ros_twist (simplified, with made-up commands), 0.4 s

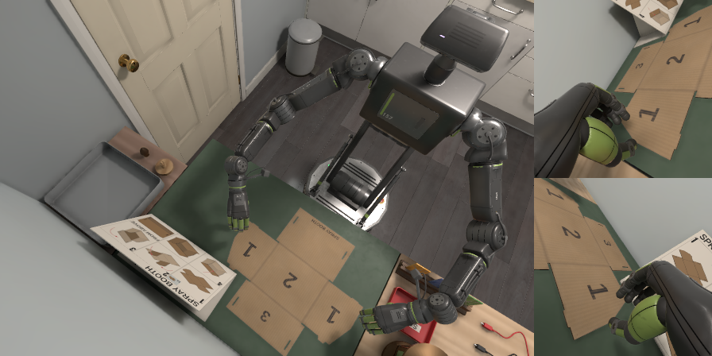R 659 -246 85, 26 18 -95, 67 67 31, 30, tips 15 25 124, 21 69 125, 4 70 125, -12 71 122, -27 74 109. L 642 278 104, 21 -19 -96, -72 63 -28, 29, tips 15 -26 124, 21 -69 126, 4 -71 125, -12 -71 122, -27 -74 109. Base. Camera 860 -14 1177, -33 -23 -91, -62 79 3

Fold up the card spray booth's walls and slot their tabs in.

right_twist: {linear: {x: 0.027, y: 0.000, z: -0.038}, angular: {x: 0.00, y: 0.00, z: 0.00}}
right_gripper: {position: 0.033}
right_thumb: {thumb_x: 0.000, thumb_y: 0.000, thumb_z: 0.000}
right_index: {index_x: 0.000, index_y: 0.000, index_z: 0.000}
right_middle: {middle_x: 0.000, middle_y: 0.000, middle_z: 0.000}
right_ring: {ring_x: 0.000, ring_y: 0.000, ring_z: 0.000}
right_little: {little_x: 0.000, little_y: 0.000, little_z: 0.000}
left_twist: {linear: {x: 0.047, y: -0.008, z: -0.083}, angular: {x: 0.04, y: -0.14, z: -0.04}}
left_gripper: {position: 0.033}
left_thumb: {thumb_x: 0.000, thumb_y: 0.000, thumb_z: 0.000}
left_index: {index_x: 0.000, index_y: 0.000, index_z: 0.000}
left_middle: {middle_x: 0.000, middle_y: 0.000, middle_z: 0.000}
left_ring: {ring_x: 0.000, ring_y: 0.000, ring_z: 0.000}
left_little: {little_x: 0.000, little_y: 0.000, little_z: 0.000}
cmd_vel: {linear: {x: 0.000, y: 0.000}, angular: {z: 0.000}}
